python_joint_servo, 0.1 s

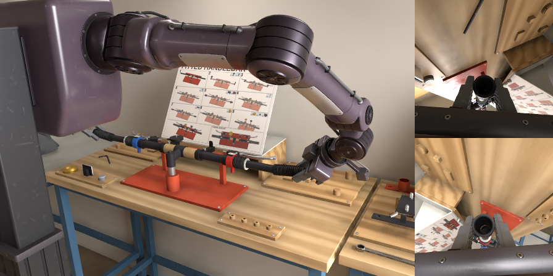R joints 68 90 -101 83 -33 52 -10, 434 -441 115, 32 71 -63, -86 -6 -50, 30. L joints 76 91 -111 99 -25 39 0, 438 342 114, 31 -73 -62, 87 -5 50, 30. Torso joints 812. Base. Camera -479 -784 545, 78 54 -32, 55 -83 -5
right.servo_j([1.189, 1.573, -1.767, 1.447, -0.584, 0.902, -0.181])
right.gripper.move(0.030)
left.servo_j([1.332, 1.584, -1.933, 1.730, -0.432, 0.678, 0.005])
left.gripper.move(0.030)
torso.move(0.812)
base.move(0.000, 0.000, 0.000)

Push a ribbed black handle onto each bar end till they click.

right.servo_j([1.171, 1.556, -1.771, 1.423, -0.555, 0.937, -0.162])
right.gripper.move(0.000)
left.servo_j([1.305, 1.562, -1.944, 1.696, -0.372, 0.729, 0.030])
left.gripper.move(0.000)
